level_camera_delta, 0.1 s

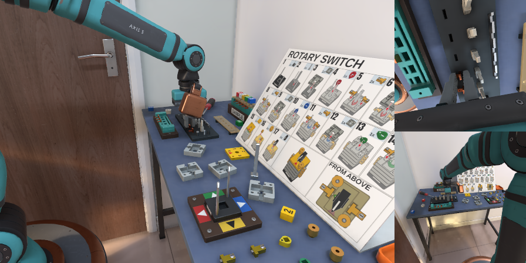R -28 309 771, 0 100 0, 95 0 31, 14. Camera 1119, 0 40 91, 100 0 0

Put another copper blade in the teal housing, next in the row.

R500500500500500500486
